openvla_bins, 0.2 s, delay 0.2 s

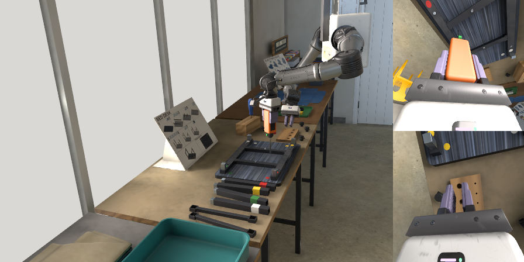R 519 -40 2053, -22 94 -26, -89 -8 44, 16. L 337 -56 1670, 8 95 32, -41 -26 87, 42. Base. Camera 754, -8 -94 -32

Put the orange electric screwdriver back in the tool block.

128 128 128 128 128 128 44 122 112 169 129 150 136 86 128 128 128
